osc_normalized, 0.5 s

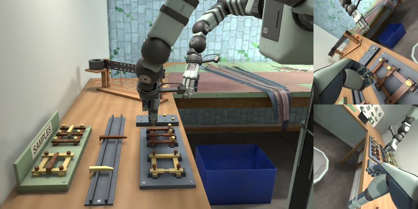R 328 -208 68, -1 0 -100, 36 93 -1, 81, tips 13 -10 103, 18 89 104, 3 90 105, -11 90 102. L 473 81 72, 0 0 -100, -8 100 0, 1, tips 13 -32 104, 21 -47 106, 5 -44 105, -8 -36 48. Base. Camera 440 859 399, 3 -94 -34, -100 -3 1

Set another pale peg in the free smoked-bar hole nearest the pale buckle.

[0.000, 0.002, 0.000, 0.000, 0.000, 0.000, -1.00, 0.000, 0.000, 0.000, 0.000, 0.000, 0.000, 0.000, 0.000, 0.000, 0.000, 0.000, 0.000, 0.007, 0.277, -0.101, 0.000, -0.001, 0.008, 1.00, 0.000, 0.000, 0.000, -0.001, 0.007, -0.006, 0.000, -0.002, -0.006, 0.000, 0.000, 0.000, 0.000, 0.000, 0.000]
